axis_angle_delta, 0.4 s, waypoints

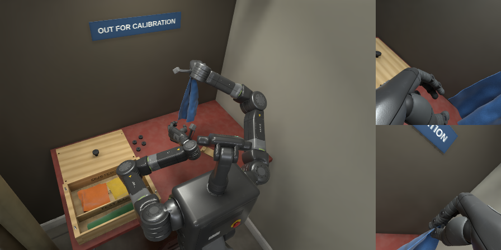R 562 -223 1351, 37 -20 -91, 80 -43 42, 0, tips 14 39 126, 24 47 125, 6 51 126, -10 43 56, -22 42 51. L 458 -110 1137, 69 -65 -34, -68 -73 0, 30, tips 15 -24 124, 24 -69 125, 6 -70 125, -10 -40 66, -22 -39 60. Base. Camera -318 369 2026, 59 -41 -69, -49 -87 9

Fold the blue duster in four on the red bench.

right position: 0.0 0.0 0.0; thumb: 0.3 2.0 -0.7; index: -0.3 -0.7 -0.3; middle: -0.1 -0.8 -0.4; ring: 0.0 0.0 0.0; little: 0.1 0.0 0.1
left position: 0.0 0.0 0.0; rotation: 0.72 0.60 -0.34 0.3; gripper: 3.0; thumb: 0.0 0.0 0.0; middle: 0.0 0.0 0.0; ring: 0.0 0.0 0.0; little: 0.0 0.0 0.0
base: 0.0 0.0 0.0
